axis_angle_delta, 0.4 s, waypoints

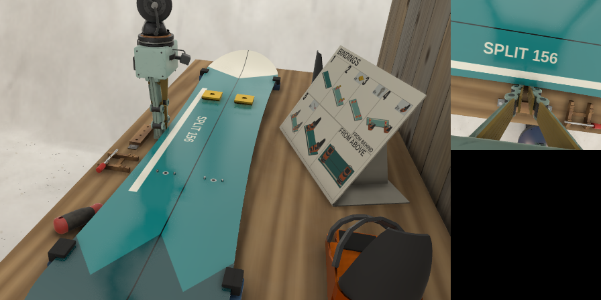R 261 -778 -6, 0 -5 -100, -100 1 0, 12. Base. Camera -760 -1088 483, 88 11 -46, 15 -99 7

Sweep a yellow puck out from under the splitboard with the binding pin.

position: 1.8 0.1 0.0; rotation: 0.00 -0.23 0.97 1.4; gripper: 0.0
base: 0.0 0.0 0.0
